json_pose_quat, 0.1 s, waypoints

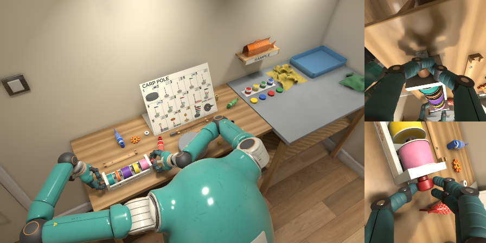R 419 49 44, 69 33 -65, 73 -27 63, 23, tips 0 -21 146, 12 20 147, -12 18 146. L 434 318 47, -3 -35 -94, 95 -30 8, 1, tips 0 12 145, 12 7 141, -12 -20 146. Base. Camera -314 307 1151, 59 -34 -73, -49 -87 0
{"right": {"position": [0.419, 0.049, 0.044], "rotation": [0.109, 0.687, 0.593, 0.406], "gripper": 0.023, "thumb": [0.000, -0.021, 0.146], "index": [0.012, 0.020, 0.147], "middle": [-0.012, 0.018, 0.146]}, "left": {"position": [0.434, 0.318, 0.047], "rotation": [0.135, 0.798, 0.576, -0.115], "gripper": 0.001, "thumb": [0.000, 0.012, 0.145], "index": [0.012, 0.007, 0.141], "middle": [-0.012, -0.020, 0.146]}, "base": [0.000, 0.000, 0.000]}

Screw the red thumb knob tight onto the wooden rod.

{"right": {"gripper": 0.019, "thumb": [0.000, -0.018, 0.144], "index": [0.012, 0.017, 0.147], "middle": [-0.012, 0.018, 0.145]}, "left": {"position": [0.433, 0.317, 0.046], "rotation": [0.143, 0.799, 0.574, -0.107], "gripper": 0.000, "thumb": [0.000, -0.012, 0.132], "index": [0.012, 0.013, 0.137], "middle": [-0.012, 0.007, 0.134]}, "base": [0.000, -0.001, 0.000]}
